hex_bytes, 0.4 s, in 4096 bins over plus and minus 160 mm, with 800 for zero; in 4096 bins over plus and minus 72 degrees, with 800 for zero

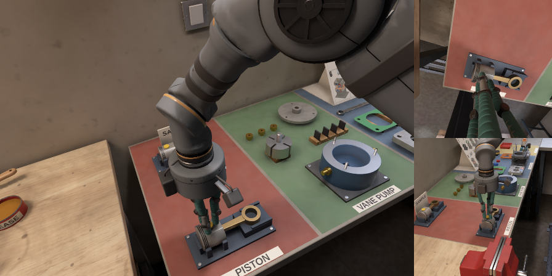R -51 490 333, 0 100 0, 11 0 99, 18. Camera 578, -7 61 79, 99 11 0

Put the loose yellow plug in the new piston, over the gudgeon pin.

80280183B800800800EB8
